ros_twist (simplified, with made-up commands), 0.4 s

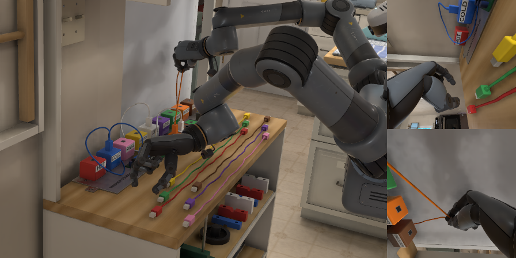R 666 -357 156, 24 -67 -70, 97 11 22, 0, tips 13 46 123, 24 49 124, 6 45 64, -14 43 57. L 543 280 56, 7 76 -64, -96 -11 -24, 18, tips 16 -22 123, 26 -70 124, 6 -44 75, -13 -40 66. Base. Camera 162 1356 607, 24 -91 -34, -95 -29 8

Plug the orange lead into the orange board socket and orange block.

right_twist: {linear: {x: -0.001, y: -0.001, z: 0.001}, angular: {x: 0.00, y: 0.00, z: 0.00}}
right_gripper: {position: 0.000}
right_thumb: {thumb_x: 0.000, thumb_y: 0.000, thumb_z: 0.000}
right_index: {index_x: 0.000, index_y: 0.000, index_z: 0.000}
right_middle: {middle_x: 0.000, middle_y: 0.000, middle_z: 0.000}
right_ring: {ring_x: 0.000, ring_y: 0.000, ring_z: 0.000}
left_twist: {linear: {x: 0.000, y: 0.000, z: 0.000}, angular: {x: 0.00, y: 0.00, z: 0.00}}
left_gripper: {position: 0.018}
left_thumb: {thumb_x: 0.000, thumb_y: 0.000, thumb_z: 0.000}
left_index: {index_x: 0.000, index_y: 0.000, index_z: 0.000}
left_middle: {middle_x: 0.000, middle_y: 0.000, middle_z: 0.000}
left_ring: {ring_x: 0.000, ring_y: 0.000, ring_z: 0.000}
cmd_vel: {linear: {x: 0.000, y: 0.000}, angular: {z: 0.000}}
